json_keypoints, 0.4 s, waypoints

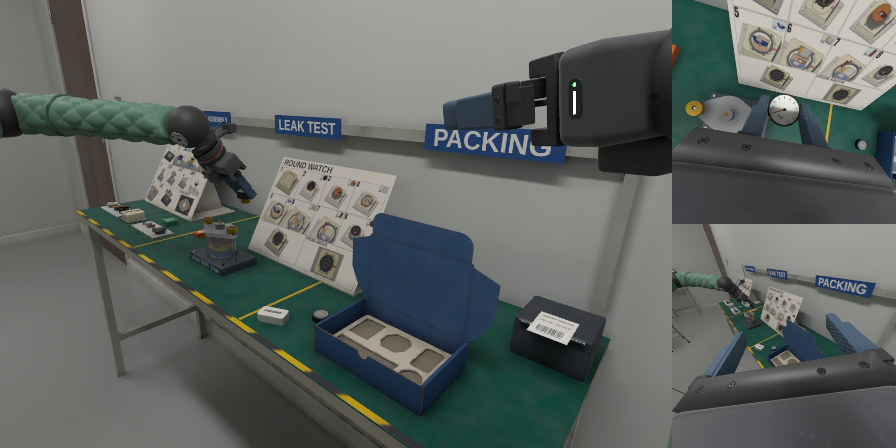R 581 -453 436, 58 81 -10, 81 -56 15, 110. L 779 245 214, 62 0 -78, 1 -100 0, 41. Base. Camera 255 -556 438, 69 65 -31, 69 -73 1
{"right": {"points": [511.3, -550.0, 448.7, 528.1, -416.4, 426.5, 633.7, -489.8, 445.8]}, "left": {"points": [704.2, 244.5, 308.3, 778.9, 214.8, 214.2, 778.4, 275.3, 214.2]}, "base": [0.0, 0.0, 0.000]}

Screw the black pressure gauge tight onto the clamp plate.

{"right": {"points": [510.7, -548.6, 449.4, 527.6, -415.0, 427.0, 633.1, -488.3, 446.5]}, "left": {"points": [660.1, 347.4, 263.9, 729.6, 310.1, 170.0, 737.9, 359.9, 170.0]}}
